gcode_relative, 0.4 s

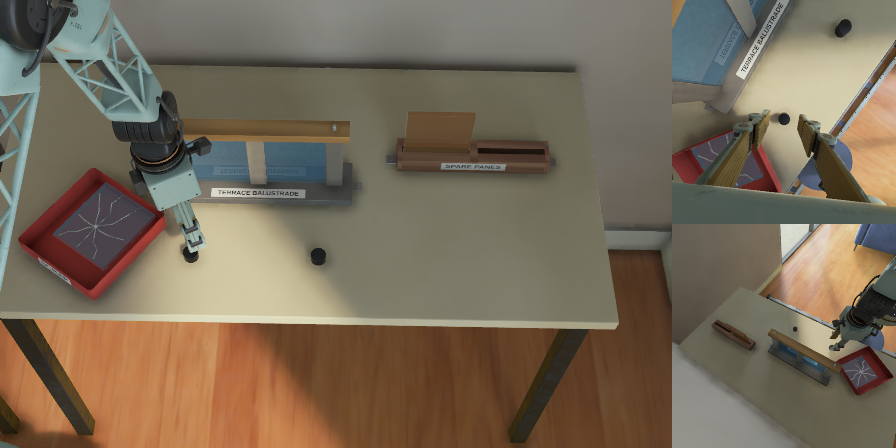R 600 -253 96, 0 -8 -100, -90 -43 4, 57. Camera -313 -532 1614, 52 0 -85, 2 -100 1

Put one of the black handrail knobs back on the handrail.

G91 G1 X-8.0 Y5.0 Z-20.5 A3.5 B-0.2 C2.1 S56.7
